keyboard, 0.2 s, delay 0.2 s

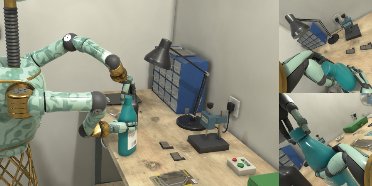R -21 588 1267, 33 18 93, 94 0 -33, 56, tips 12 9 105, 16 79 107, 3 77 106. L -22 488 1274, 0 100 1, -49 0 -87, 55, tips 13 -5 105, 18 -73 106, 3 -73 105. Camera 726, 2 34 94, 100 -6 0

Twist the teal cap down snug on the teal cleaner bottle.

R> s1 x15 L> s1 x1
